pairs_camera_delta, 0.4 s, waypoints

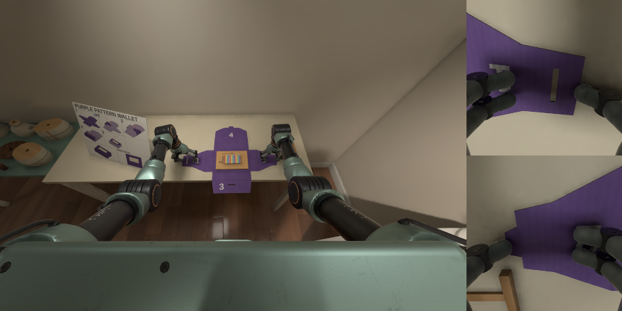R 220 22 889, 4 54 84, -100 3 3, 58, tips 0 -40 135, 12 35 135, -12 35 135. L -255 26 881, 18 53 83, -98 11 14, 56, tips 0 38 134, 12 -35 135, -12 -35 135. Base. Head 0 57. Camera 765, 0 -54 -84

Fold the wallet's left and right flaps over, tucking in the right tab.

R: position x=-5 y=-1 z=-1 rotation rx=+0.0 ry=+2.3 rz=-1.5 grip=-16 thumb thumb_x=+0 thumb_y=+9 thumb_z=-3 index index_x=+0 index_y=+0 index_z=+0 middle middle_x=+0 middle_y=+0 middle_z=+0 | L: position x=+1 y=+1 z=+1 rotation rx=+0.0 ry=+0.4 rz=-0.1 grip=-15 thumb thumb_x=+0 thumb_y=-5 thumb_z=-1 index index_x=+0 index_y=+0 index_z=+0 middle middle_x=+0 middle_y=+0 middle_z=+0 | base forward=+0 left=+0 turn_left=+0.0
